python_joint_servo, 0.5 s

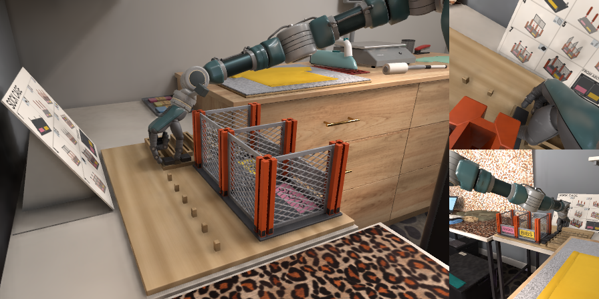R joints 59 39 -59 34 85 -40 -8, 716 -394 41, 2 20 -98, 99 -12 0, 19, tips 15 24 125, 15 71 125, 6 44 74, -10 40 66, -21 39 60. Torso joints 668. Base. Camera 1011 380 401, -48 -79 -39, -85 52 -1
arm.servo_j([1.031, 0.680, -1.023, 0.589, 1.476, -0.703, -0.134])
arm.gripper.move(0.019)
arm.move_thumb(0.015, 0.024, 0.125)
arm.move_index(0.015, 0.071, 0.125)
arm.move_middle(0.006, 0.044, 0.074)
arm.move_ring(-0.010, 0.040, 0.066)
arm.move_little(-0.021, 0.039, 0.060)
torso.move(0.668)
base.move(0.000, 0.000, 0.000)

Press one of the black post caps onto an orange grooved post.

arm.servo_j([1.030, 0.672, -1.019, 0.577, 1.480, -0.699, -0.144])
arm.gripper.move(0.000)
arm.move_thumb(0.015, 0.030, 0.125)
arm.move_index(0.015, 0.066, 0.125)
